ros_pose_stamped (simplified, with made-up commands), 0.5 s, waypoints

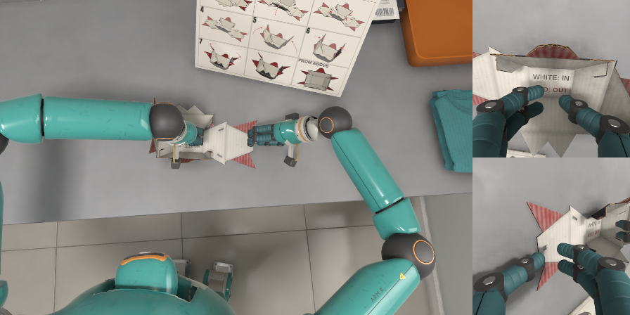R 487 -186 860, -2 67 -74, -3 74 67, 14, tips 0 -16 145, 12 15 146, -12 15 146. L 471 1 892, 14 -1 -99, -4 100 -1, 18, tips 0 18 145, 12 -17 147, -12 -17 147. Base. Camera 242 -149 1772, 21 2 -98, 8 -100 0
right_pose: {position: {x: 0.4873, y: -0.1856, z: 0.8600}, orientation: {x: 0.018, y: -0.933, z: -0.359, w: 0.006}}
right_gripper: {position: 0.0144}
right_thumb: {thumb_x: 0.0000, thumb_y: -0.0163, thumb_z: 0.1451}
right_index: {index_x: 0.0115, index_y: 0.0152, index_z: 0.1462}
right_middle: {middle_x: -0.0115, middle_y: 0.0153, middle_z: 0.1462}
left_pose: {position: {x: 0.4706, y: 0.0007, z: 0.8917}, orientation: {x: -0.019, y: 0.997, z: -0.004, w: 0.069}}
left_gripper: {position: 0.0179}
left_thumb: {thumb_x: 0.0000, thumb_y: 0.0180, thumb_z: 0.1455}
left_index: {index_x: 0.0115, index_y: -0.0169, index_z: 0.1470}
left_middle: {middle_x: -0.0115, middle_y: -0.0170, middle_z: 0.1470}
base: {forward: 0.0000, left: 0.0000, turn_left: 0.000}

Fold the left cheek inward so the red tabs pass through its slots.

right_pose: {position: {x: 0.4873, y: -0.1855, z: 0.8596}, orientation: {x: 0.018, y: -0.933, z: -0.359, w: 0.006}}
right_gripper: {position: 0.0145}
right_thumb: {thumb_x: 0.0000, thumb_y: -0.0168, thumb_z: 0.1452}
right_index: {index_x: 0.0115, index_y: 0.0153, index_z: 0.1462}
right_middle: {middle_x: -0.0115, middle_y: 0.0154, middle_z: 0.1462}
left_pose: {position: {x: 0.4780, y: -0.0002, z: 0.8340}, orientation: {x: -0.019, y: 0.997, z: -0.005, w: 0.069}}
left_gripper: {position: 0.0176}
left_thumb: {thumb_x: 0.0000, thumb_y: 0.0178, thumb_z: 0.1454}
left_index: {index_x: 0.0115, index_y: -0.0169, index_z: 0.1469}
left_middle: {middle_x: -0.0115, middle_y: -0.0171, middle_z: 0.1469}
base: {forward: -0.0001, left: -0.0001, turn_left: 0.000}
